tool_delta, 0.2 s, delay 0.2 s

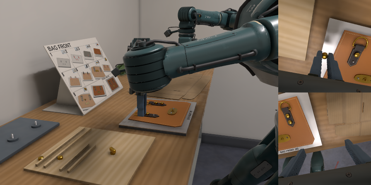R 195 204 1104, 0 100 0, 30 0 95, 92. L 8 304 808, 0 100 -1, 31 1 95, 13. Base. Camera 371, 0 28 96, 100 1 0

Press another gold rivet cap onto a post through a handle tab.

R500500500 L484577504500500500487 B500500500
